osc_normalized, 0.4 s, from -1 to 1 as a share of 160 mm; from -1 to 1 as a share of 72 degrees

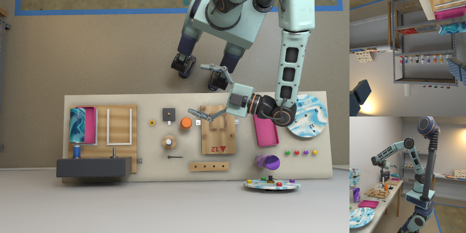R 413 22 1190, 6 -94 -32, 97 14 -22, 136. Camera 614 36 2048, -10 -4 -99, -40 92 0

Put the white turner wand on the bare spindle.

[0.186, -0.047, -0.184, 0.233, -0.243, -0.209, -0.07]
